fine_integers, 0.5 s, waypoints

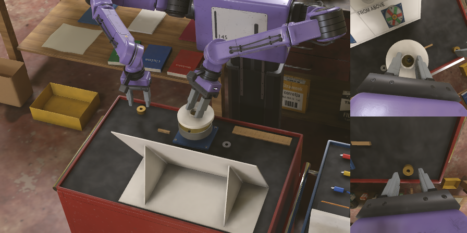R 419 -280 48, 0 0 -100, 17 -99 0, 51. L 485 -48 125, 40 -28 -87, -58 -81 -1, 39. Base. Camera 1761 471 1403, -66 -31 -69, -35 93 -8
41866,-27969,4840,-31266,-2670,-10,5061,48497,-4759,12486,27683,-8865,7198,3859,0,0,0

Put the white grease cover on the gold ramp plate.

41857,-27890,4865,-31265,-2668,-9,5061,48266,-5377,12239,27507,-9056,7211,3088,10,-2,0
